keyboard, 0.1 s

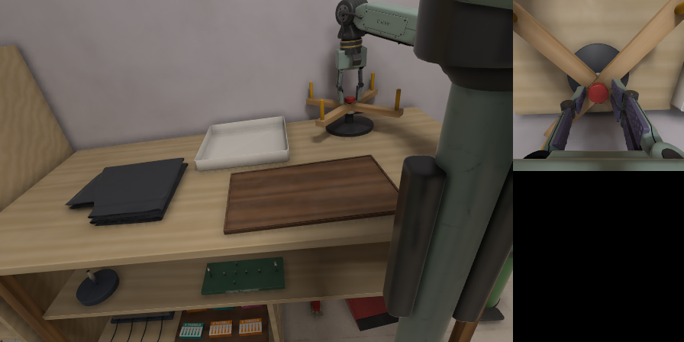R 266 304 922, -1 100 0, -100 -1 6, 43. Base. Camera 417, -8 51 86, 99 15 0

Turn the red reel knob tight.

-
